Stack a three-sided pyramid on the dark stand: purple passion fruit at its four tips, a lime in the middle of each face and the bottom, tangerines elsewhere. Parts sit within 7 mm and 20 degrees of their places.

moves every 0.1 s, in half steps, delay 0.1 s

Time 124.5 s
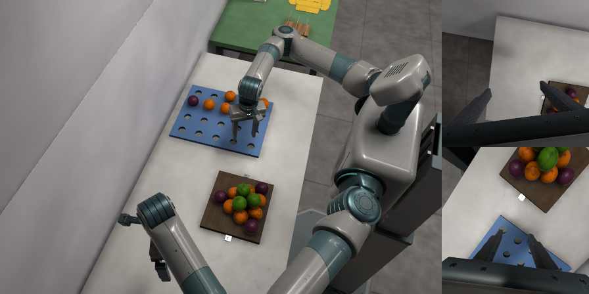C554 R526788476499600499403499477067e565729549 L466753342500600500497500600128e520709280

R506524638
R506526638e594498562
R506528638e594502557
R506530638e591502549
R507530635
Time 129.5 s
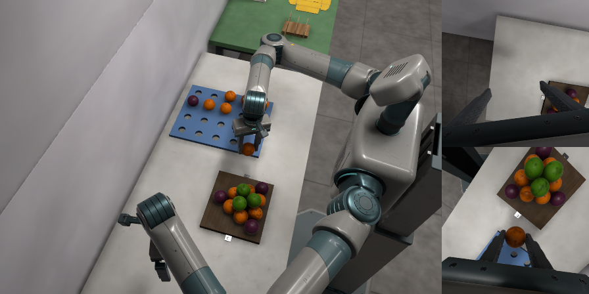C554 R529784452500600500403500476052e552728535 L466753342500600500497500600128e520709280

R505474360
R507478359
R507482359
R507490359
R507500359
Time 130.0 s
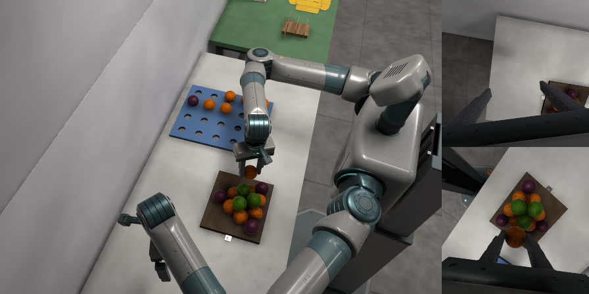C554 R529780426500600501403500476052e538725509 L466753342500600500497500600128e520709280

R505520363
R506540373
R506560404
R504568436
R504554471
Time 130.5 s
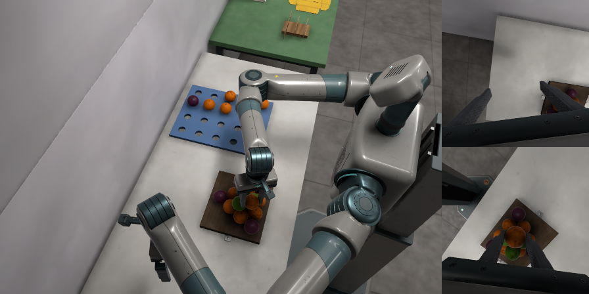C554 R530785399500600501403500476052e531727483 L466753341500600500497500600128e520709281

R502530490
hold
hold
hold
R503520500
